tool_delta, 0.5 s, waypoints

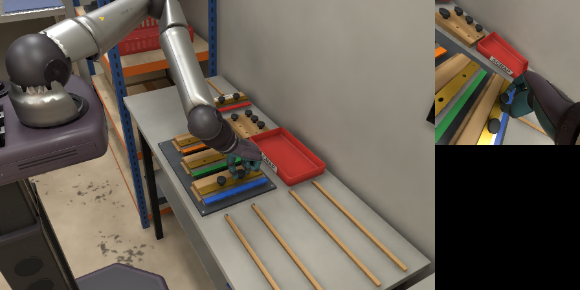R 67 649 722, 0 100 0, 89 0 46, 12, tips 13 27 125, 15 64 125, 6 45 69, -10 42 61, -22 40 56. Base. Camera 1552, 0 61 79, 100 0 0

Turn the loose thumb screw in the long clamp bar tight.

R501500500500500500497t485504500i515498500m500500499r500500499l500500500 B500500500
